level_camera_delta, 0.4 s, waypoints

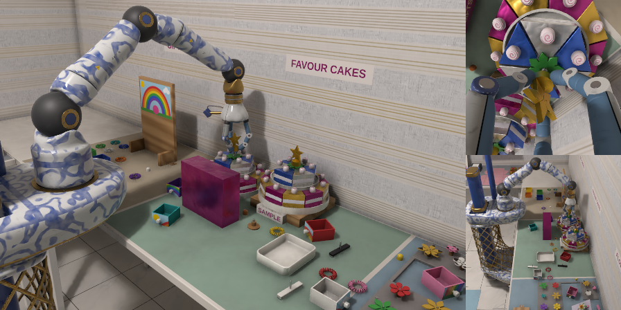R 17 467 1290, 5 100 -6, 62 2 79, 21, tips 0 -20 146, 16 9 146, -16 9 145. Base. Camera 1391, 1 36 93, 100 -2 0

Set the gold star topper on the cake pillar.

R500507500501500504485t500513494i487490492m512491493 B500500500
